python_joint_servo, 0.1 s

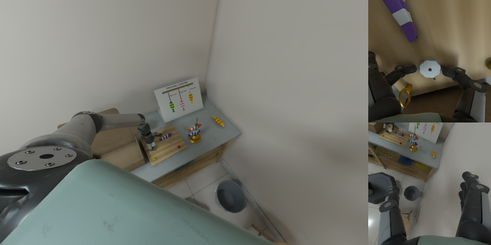R joints 64 116 -62 114 -45 44 126, 414 -466 549, 50 58 -65, 87 -35 35, 126, tips 0 -75 145, 23 74 147, 0 74 147, -23 74 147. L joints 45 51 -88 62 -46 -7 126, 458 441 10, 3 -4 -100, -88 -48 -1, 48, tips 0 33 129, 23 -103 129, 0 -32 131, -23 -100 131. Torso joints 928. Base. Head 23 52. Camera 123 29 888, 57 24 -78, 39 -92 0
right.servo_j([1.119, 2.031, -1.083, 1.989, -0.792, 0.767, 2.200])
right.gripper.move(0.126)
right.move_thumb(0.000, -0.075, 0.145)
right.move_index(0.023, 0.074, 0.147)
right.move_middle(0.000, 0.074, 0.147)
right.move_ring(-0.023, 0.074, 0.147)
left.servo_j([0.786, 0.892, -1.530, 1.088, -0.795, -0.116, 2.191])
left.gripper.move(0.048)
left.move_thumb(0.000, 0.033, 0.129)
left.move_index(0.023, -0.103, 0.129)
left.move_middle(0.000, -0.032, 0.131)
left.move_ring(-0.023, -0.100, 0.131)
torso.move(0.928)
base.move(0.000, 0.000, 0.000)
head.move(0.399, 0.901)

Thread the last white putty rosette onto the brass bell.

left.servo_j([0.785, 0.891, -1.530, 1.085, -0.794, -0.116, 2.189])
left.gripper.move(0.047)
left.move_thumb(0.000, 0.032, 0.129)
left.move_middle(0.000, -0.030, 0.131)
left.move_ring(-0.023, -0.103, 0.129)
